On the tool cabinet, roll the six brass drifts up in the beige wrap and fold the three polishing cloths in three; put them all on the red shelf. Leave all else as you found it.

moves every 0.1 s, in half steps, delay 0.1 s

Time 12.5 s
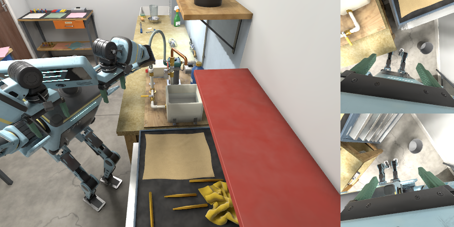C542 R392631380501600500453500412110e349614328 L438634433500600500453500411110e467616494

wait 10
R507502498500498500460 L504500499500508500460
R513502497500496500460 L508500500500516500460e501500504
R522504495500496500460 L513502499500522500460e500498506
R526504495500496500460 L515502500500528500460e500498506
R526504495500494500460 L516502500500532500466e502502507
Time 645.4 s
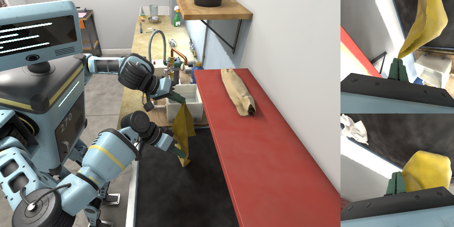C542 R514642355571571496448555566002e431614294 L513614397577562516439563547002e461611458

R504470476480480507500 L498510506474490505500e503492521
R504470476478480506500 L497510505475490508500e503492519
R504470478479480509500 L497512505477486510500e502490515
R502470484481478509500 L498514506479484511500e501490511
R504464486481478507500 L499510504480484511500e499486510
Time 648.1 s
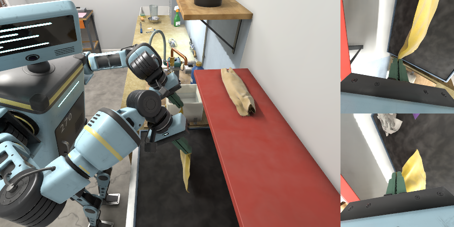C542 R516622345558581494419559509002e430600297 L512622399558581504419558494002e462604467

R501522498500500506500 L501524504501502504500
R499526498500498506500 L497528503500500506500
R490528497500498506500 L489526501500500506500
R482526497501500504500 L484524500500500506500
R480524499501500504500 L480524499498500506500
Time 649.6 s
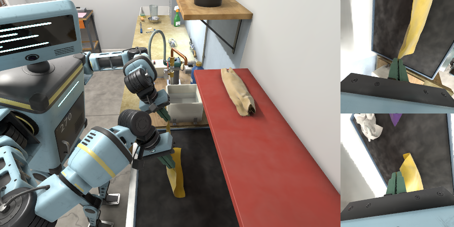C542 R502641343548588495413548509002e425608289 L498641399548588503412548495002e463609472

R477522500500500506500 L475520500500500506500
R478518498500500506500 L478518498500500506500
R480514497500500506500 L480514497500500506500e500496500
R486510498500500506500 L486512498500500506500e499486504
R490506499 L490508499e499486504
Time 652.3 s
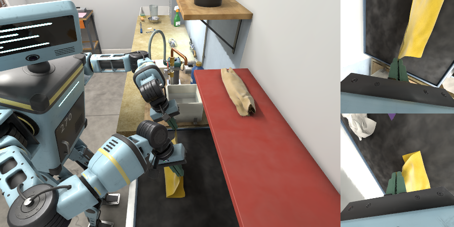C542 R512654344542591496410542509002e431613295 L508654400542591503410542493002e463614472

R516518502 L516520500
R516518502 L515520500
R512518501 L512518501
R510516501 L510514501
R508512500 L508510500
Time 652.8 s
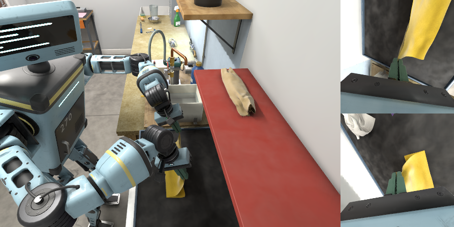C542 R516659344542591496410542509002e433615297 L512659400542591503410542493002e464617471

R506508502 L506508500
hold
L500502500
R501500498
hold
hold
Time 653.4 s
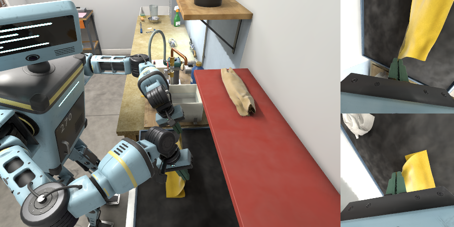C542 R517660344542590496410543509002e434615297 L513660400542591503410542493002e464618471

hold
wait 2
R504504501 L506504502
R510508501 L510508501
R514514502 L515512500
R512516501501500498500 L515514500501500498500
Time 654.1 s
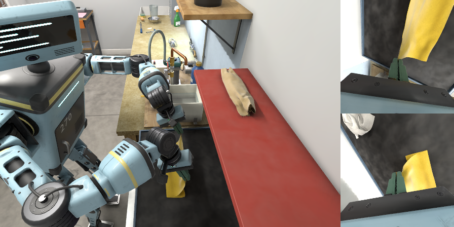C542 R518661344542590496410543509002e435616298 L514662400542591503410542493002e463618470

R506520500499500496500 L508520500502500494500
R498522499498500491500 L498522499500500492500e501504504
R488518499499500489500 L488518499501500490500
R482512499499500489500 L482512499501500488500
R478508498499500489500 L478510498501500488500
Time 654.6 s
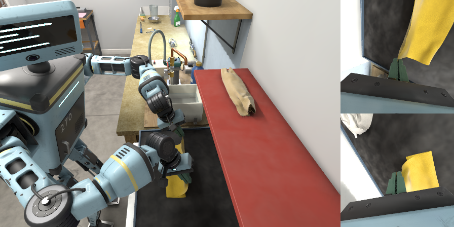C542 R518666344548587495413549509002e432619295 L514666400548587503413549494002e464620472

R478506498501500490500 L478506498501500490500
R477506500501500490500 L478506498500500492500
R478508498499500489500 L477508500500498492500
R478510498499500489500 L477510500501498490500
R480512499498500491500 L480510499501500490500
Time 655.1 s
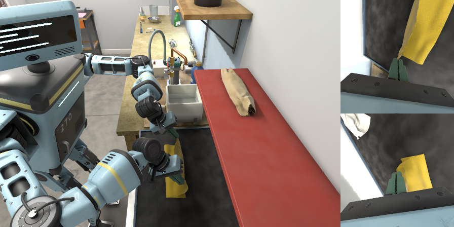C542 R512668344557582494418557509002e427621290 L508668400557582504418557494002e464621473

R480512499498500491500 L480512497501500490500
R480514499498500491500 L480514499501500490500
R480514499500500492500 L480514499502500492500
R482514499500500492500 L482514499502500492500
R482514499498500491500e487504488 L480516497500500492500
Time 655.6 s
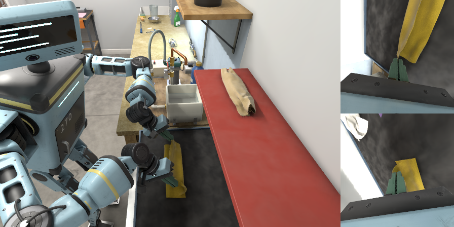C542 R506672344563577493423564508002e423624286 L502672399564577505423564494002e464623473

R482516497498500491500 L482516499500500492500
R482516499500500494500 L482516499500500494500
R482516499500500494500 L482516497500500494500
R484514498500500494500 L484514498502500494500
R488512499 L488512499501500496500e500500494
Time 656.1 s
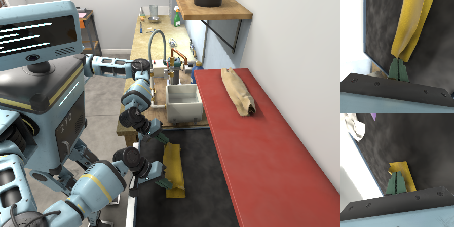C542 R501676343569572493428569508002e420626284 L497676399569572505428569495002e463626472

R490510499501500498500 L490510499501500498500
R494508500499500498500 L494508500501500498500
hold
hold
R500500500
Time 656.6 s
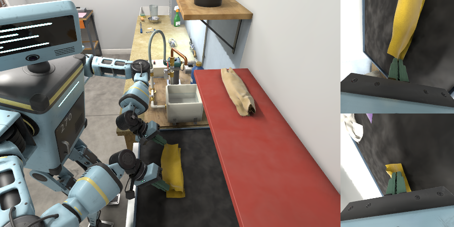C542 R499678343570571492429570507002e419627283 L496678399570571505429570495002e463626471

L498500499
R498500499500500500518 L498500499500500500518
hold
hold
hold
hold
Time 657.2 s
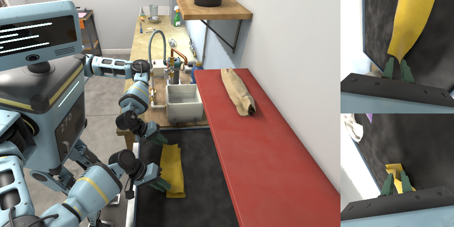C542 R499678343570571492429570507020e419627283 L495678399570571505429570495020e463626471

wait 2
R500500500500496500500 L501502498
R498502499502492499500 L499504496
R496504499502488499500 L495506495501500498500
R497506497501488498500 L495508495
R497506497499488498500 L498508493499500498500
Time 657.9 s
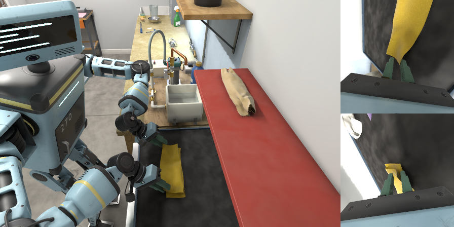C542 R499679343571570498430571503020e416628281 L495679398571570505430571495020e463627470

R498506499501488498500 L500508494
R498506499501492498500 L499506496501500498500
R499504498500496500500 L499504498
hold
R500500500500498500500
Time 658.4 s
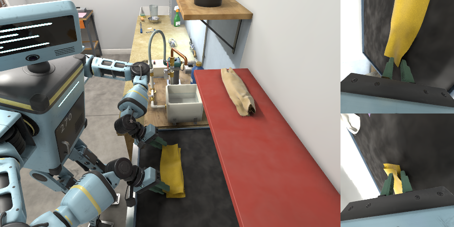C542 R498680342572570503430572498020e413628280 L494681397572569505431572495020e463628469

hold
hold
hold
R502500501 L502500499499500502500
R504500501499498504500 L504502499499500504500
R504502501500496506500 L505502497500500506500
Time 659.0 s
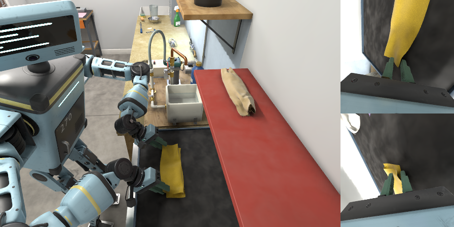C542 R498680343571570503430571497020e414628280 L495681396571570505430571495020e463628469

R504502499500496506500 L505502497500500508500
R505502497498498506500 L507502498
R506502500499498504500 L508502500499500504500
R508502500 L508502500
R508500500499500502500 L508500500
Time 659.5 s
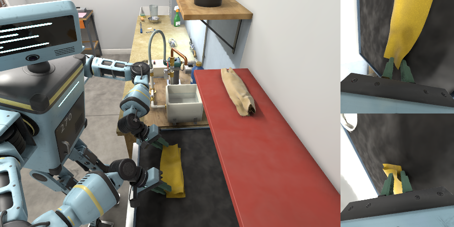C542 R500681342568573505427568495020e415627280 L497682396567574505426568495020e463629469

R506500500 L508500500
R506500500 L506500500499500502500
L504500499
R502500501 L504500501
R502500501
